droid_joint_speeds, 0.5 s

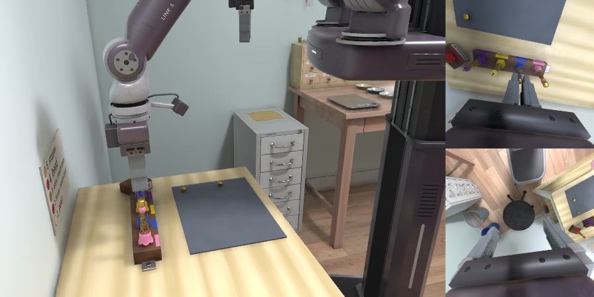R joints -11 7 5 134 0 33 11, 322 -138 330, 0 0 -100, 0 100 0, 94. L joints 24 49 40 51 0 40 -5, 499 384 120, -1 0 -100, -33 94 0, 11. Torso joints 833. Base. Camera 285 980 431, 9 -92 -37, -100 -9 -2

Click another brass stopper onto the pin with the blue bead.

[0.00, 0.00, 0.00, 0.00, 0.00, 0.00, 0.00, 0.00, 0.00, 0.04, 0.00, -0.02, 0.00, -0.02, 0.00, 1.00, 0.000, 0.000, 0.000, 0.000]
